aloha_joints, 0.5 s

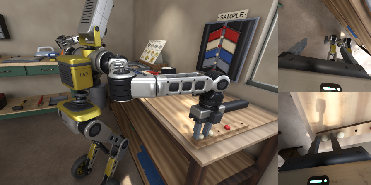R joints 91 135 -87 90 -91 94 -105, 42 -664 39, 0 0 -100, 87 -50 0, 36. L joints 147 74 -122 128 -65 100 -129, 302 296 158, 0 0 -100, 0 -100 0, 110. Torso joints 328. Base. Camera -412 -712 364, 73 56 -39, 62 -79 3
[2.569, 1.300, -2.131, 2.226, -1.129, 1.749, -2.248, 1.00, 1.590, 2.357, -1.521, 1.573, -1.584, 1.635, -1.838, 0.33, 0.328, 0.000, 0.000, 0.000]

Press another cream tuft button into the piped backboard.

[2.569, 1.300, -2.131, 2.226, -1.129, 1.749, -2.248, 1.00, 1.591, 2.357, -1.524, 1.573, -1.585, 1.632, -1.838, 0.00, 0.329, 0.000, 0.000, 0.000]
